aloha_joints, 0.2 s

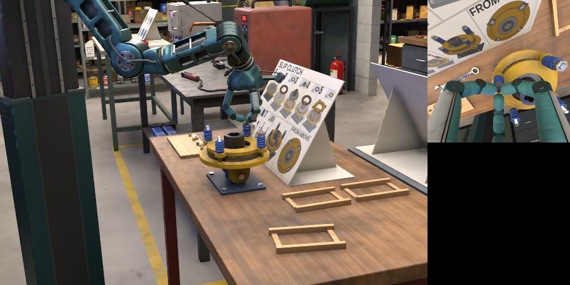R joints -37 27 81 35 -89 121, 420 339 149, 1 0 -100, 21 -98 0, 9, tips 0 -13 137, 11 6 137, -11 7 137. Torso joints 824. Base. Camera 1456 -641 529, -74 61 -29, 65 76 -4
[-0.653, 0.472, 1.420, 0.616, -1.554, 2.105, 0.06, 0.000, -0.013, 0.137, 0.011, 0.006, 0.137, -0.011, 0.007, 0.137, 0.824, 0.000, 0.000, 0.000]

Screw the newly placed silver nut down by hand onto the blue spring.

[-0.642, 0.580, 1.228, 0.712, -1.781, 1.691, 0.07, 0.000, -0.013, 0.137, 0.012, 0.007, 0.137, -0.012, 0.007, 0.137, 0.824, 0.000, 0.000, 0.000]
